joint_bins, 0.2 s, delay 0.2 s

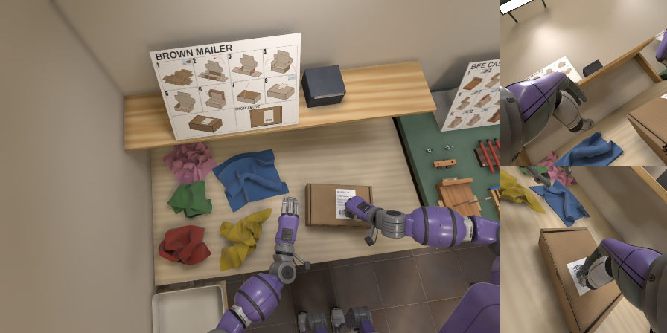R joints 121 32 -109 109 56 -54 62, 513 -23 100, -8 -4 -100, 88 47 -9, 0, tips 14 41 124, 21 51 126, 4 50 125, -13 51 122. L joints 74 70 -77 123 -46 -42 114, 556 197 170, 76 -20 -62, -60 15 -79, 40, tips 15 -19 124, 21 -74 125, 4 -74 125, -13 -75 122. Torso joints 389. Base. Camera 375 358 1216, 32 -3 -95, -13 -99 -1

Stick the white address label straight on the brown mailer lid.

139 154 127 143 132 125 126 77 128 126 128 127 134 127 128 132 126 128 131 128 127 128 128 127 127 128 129 106 128 128 128 128 128 128 128 128 128 128 128 128 129 128 128 128
